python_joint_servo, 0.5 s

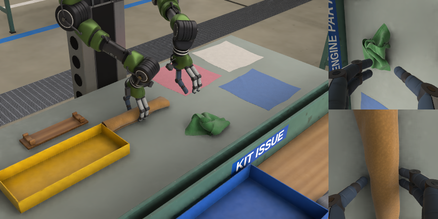R joints -19 -9 78 14 -107 21, 283 -126 818, 0 0 -100, 100 -4 0, 59, tips 0 -39 145, 12 37 146, -12 37 146. L joints -32 -3 94 6 -100 31, 432 31 931, 48 -1 -88, -88 2 -48, 40, tips 0 29 146, 12 -28 147, -12 -28 147. Torso joints 830. Base. Camera 1316 -1024 1724, -58 60 -54, 71 70 2
right.servo_j([-0.329, -0.154, 1.369, 0.242, -1.871, 0.358])
right.gripper.move(0.059)
right.move_thumb(0.000, -0.039, 0.145)
right.move_index(0.012, 0.037, 0.146)
right.move_middle(-0.012, 0.037, 0.146)
left.servo_j([-0.551, -0.055, 1.636, 0.104, -1.752, 0.539])
left.gripper.move(0.040)
left.move_thumb(0.000, 0.029, 0.146)
left.move_index(0.012, -0.028, 0.147)
left.move_middle(-0.012, -0.028, 0.147)
torso.move(0.830)
base.move(0.000, 0.000, 0.000)

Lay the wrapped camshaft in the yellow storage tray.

right.servo_j([-0.313, -0.160, 1.378, 0.232, -1.877, 0.344])
right.gripper.move(0.040)
right.move_thumb(0.000, -0.029, 0.145)
right.move_index(0.012, 0.027, 0.146)
right.move_middle(-0.012, 0.028, 0.147)
